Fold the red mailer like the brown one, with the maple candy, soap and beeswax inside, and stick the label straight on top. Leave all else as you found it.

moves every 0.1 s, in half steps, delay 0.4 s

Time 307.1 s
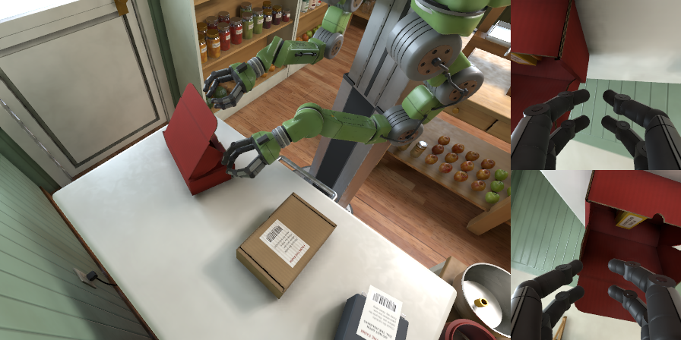C554 R471639423420536452559530425030t518477647i518523647m482523646r482477647e572637506 L485655364417545468542513410015t518516647i518485646m482485646r482515647e611641401

R519452451551470515500 L428516480552524477500
R520452452551468515500 L435524502553522475500
R519452454549468514500 L444530519553522475500
R519452454549468514500 L450534531553520475500
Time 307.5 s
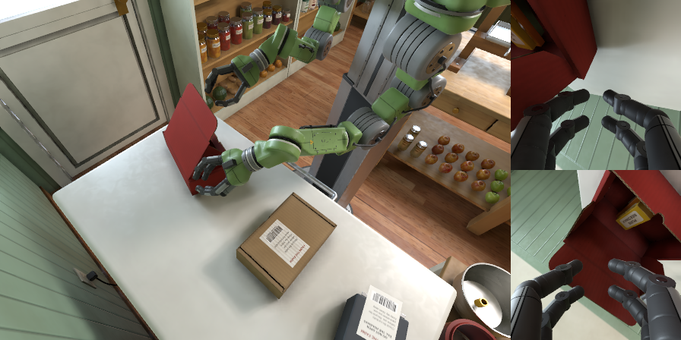C554 R474630412423545455563562454030t518477647i518523647m482523646r482477647e561635498 L467656352421562501528537411015t518516647i518485646m482484646r482515647e580637389

R513462457541472512500 L455534534547518474500
R498482462528478507500 L462530534539516476500
R488498468520484505500 L469526531532514479500
R486502476516488504500 L476520526524510482500
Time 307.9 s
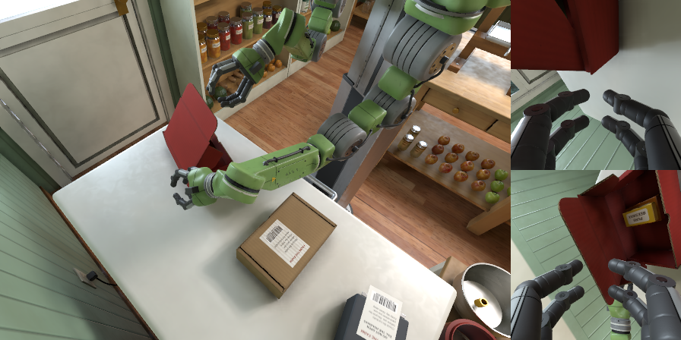C554 R478620401428554456561579497030t518477647i518523647m482523646r482477647e553629486 L453661352436566539523565427015t518516647i518485646m482484646r482515647e556626371

L489506515512504491500
Re480544459 L499498506e496528500
R505498503
hold
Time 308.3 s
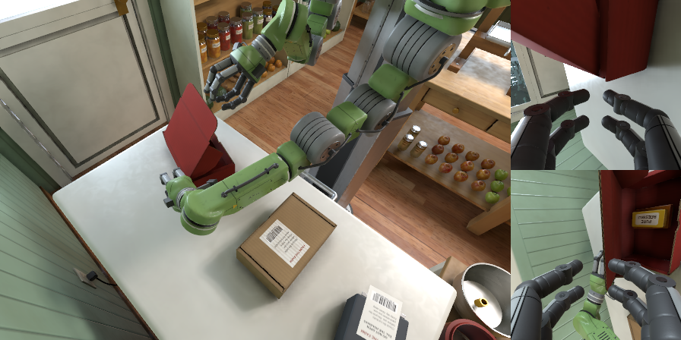C554 R478615392431560459554580527030t518477647i518523647m482523646r482477647e547625473 L445668359454559566527580447015t518516647i518485646m482484646r482515647e537614359

hold
hold
hold
R498500503
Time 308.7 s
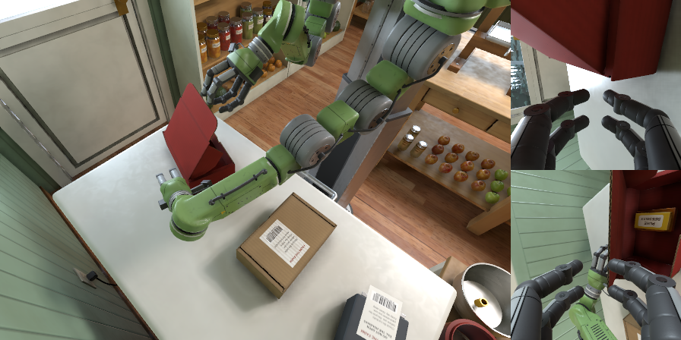C554 R477616390432561459552580531030t518477647i518523647m482523646r482477647e546625472 L443669360458557570530582451015t518516647i518485646m482484646r482515647e533616358

R496502502
hold
R501500503
hold
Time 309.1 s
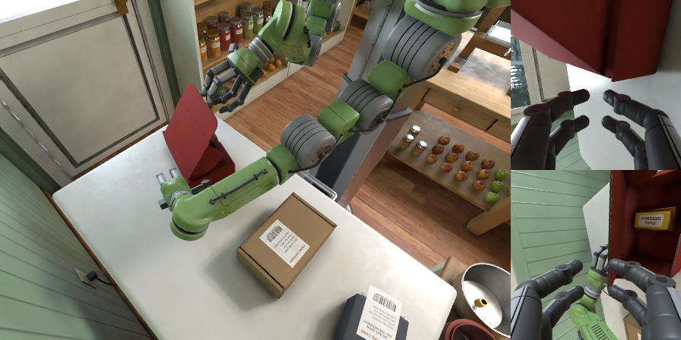C554 R476616390432561459552580531030t518477647i518523647m482523646r482477647e546625471 L443669360458557570530582451015t518516647i518485646m482484646r482515647e533616358

hold
Re480544461
hold
hold
R500514500501500498500t500506500i500495500m500495500r500505500 L502502522500502500500t500495500i500505500m500504500r500495500
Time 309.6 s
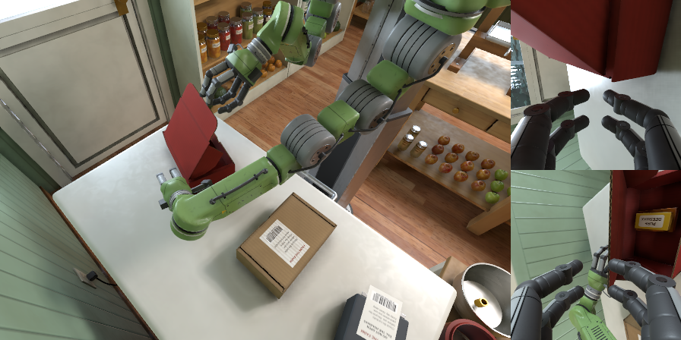C554 R476616390432561459552580531030t518477647i518523647m482523646r482477647e546625472 L443669360458557570530582451015t518516647i518485646m482484646r482515647e533616358

R499530497501502498500 L499506538500504500500
R493534496t500506500i500495500m500495500r500505500 L498508540t500494500m500504500r500495500
R489530496t500506500i500495500m500495500r500505500 L500506532t500494500i500505500m500504500r500495500
R489524496t500506500i500495500m500495500r500505500 L503502523t500495500i500505500m500504500r500495500
R491518495t500506500i500495500m500495500r500505500 L505500516t500495500i500505500m500504500r500495500
R497510498t500506500i500495500m500495500r500505500 L506500510i500505500m500505500r500496500
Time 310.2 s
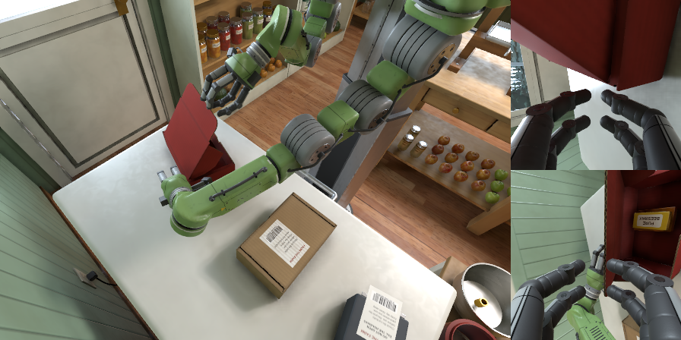C554 R475620390432561460553579531022t518482647i518520647m482520647r482480647e546626472 L443670364459558571529582450009t518512647i518488647m482487646r482512647e533617360

R500504500t500506500i500495500m500495500r500505500 L508498507r500497500
Rt500506500i500494500m500495500r500505500e488530477 Lt500496498i500505498m500504499r500495498
Ri500494500m500495500r500505500e488528477 Lt500495498i500506497m500504498r500494498
Rt500501499i500500499m500500499r500505500e491518483
